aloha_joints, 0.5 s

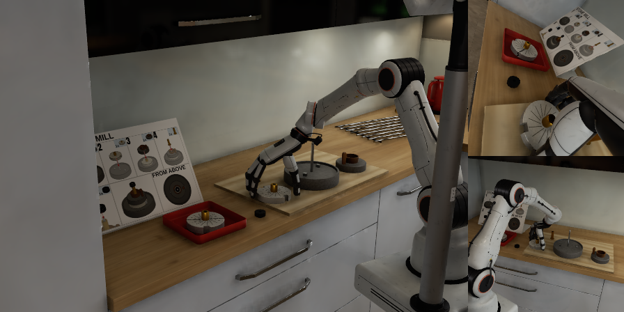R joints -1 29 94 29 59 -109, 665 139 36, 0 0 -100, 39 92 0, 127, tips 21 -8 176, 30 140 178, 5 141 178, -18 141 173, -39 141 149. Torso joints 503. Base. Camera -901 1116 783, 84 -44 -32, -46 -89 0
[-0.013, 0.502, 1.634, 0.510, 1.036, -1.909, 0.93, 0.021, -0.008, 0.176, 0.030, 0.140, 0.178, 0.005, 0.141, 0.178, -0.018, 0.141, 0.173, -0.039, 0.141, 0.149, 0.503, 0.000, 0.000, 0.000]

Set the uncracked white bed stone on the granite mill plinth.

[-0.013, 0.500, 1.638, 0.514, 1.033, -1.912, 0.83, 0.021, -0.002, 0.176, 0.030, 0.136, 0.178, 0.006, 0.140, 0.178, -0.018, 0.134, 0.173, -0.040, 0.136, 0.152, 0.503, 0.000, 0.000, 0.000]
